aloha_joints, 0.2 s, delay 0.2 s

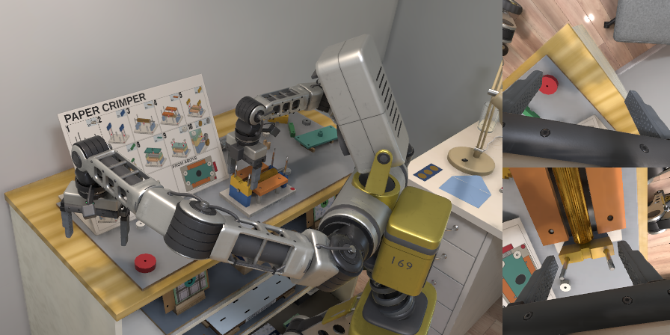R joints 96 39 -88 108 -84 94 -1, 412 -134 104, 0 0 -100, -94 34 0, 80. L joints 121 40 -123 66 -64 89 -51, 538 324 170, 0 0 -100, 94 34 0, 110. Torso joints 327. Base. Camera -96 1053 1016, 31 -77 -56, -89 -44 10
[2.107, 0.698, -2.143, 1.150, -1.120, 1.561, -0.889, 1.00, 1.678, 0.686, -1.529, 1.890, -1.460, 1.649, -0.018, 0.73, 0.327, 0.000, 0.000, 0.000]

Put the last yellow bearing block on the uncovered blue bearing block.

[2.108, 0.697, -2.142, 1.149, -1.120, 1.563, -0.889, 1.00, 1.779, 0.730, -1.497, 1.854, -1.376, 1.735, -0.122, 0.80, 0.326, 0.000, 0.000, 0.000]
